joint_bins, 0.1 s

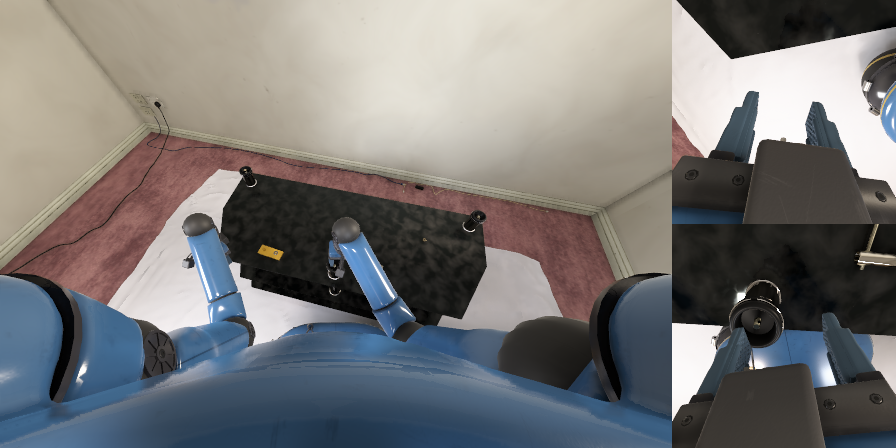R joints -30 4 106 0 -110 30, 404 -27 562, 0 0 -100, 1 -100 0, 72. L joints 27 6 102 -7 -105 -66, 422 417 552, -2 13 -99, -61 -79 -9, 49. Torso joints 407. Base. Head 0 58. Camera 99 0 1318, 52 0 -85, 0 -100 0

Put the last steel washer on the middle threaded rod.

140 123 134 128 127 116 196 119 126 128 121 132 126 146 128 128 128 128 128 128
